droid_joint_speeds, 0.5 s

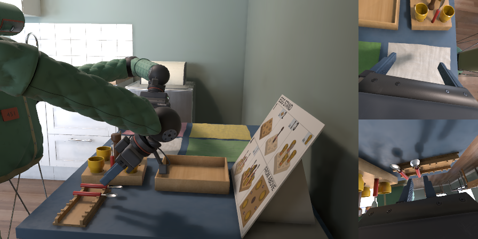R joints 121 43 -133 106 -43 100 38, 620 -278 74, -70 -8 -71, 14 -99 -2, 27. L joints 106 66 -100 128 117 -60 -36, 592 182 118, -2 -57 -82, -100 4 0, 109. Torso joints 461. Base. Camera 976 -1058 419, -20 95 -22, 98 21 2

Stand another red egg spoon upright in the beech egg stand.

[-0.11, 0.10, 0.07, 0.13, -0.11, -0.05, 0.13, 0.76, 0.00, 0.00, 0.00, 0.00, 0.00, 0.00, 0.00, 0.01, 0.002, 0.000, 0.000, 0.000]
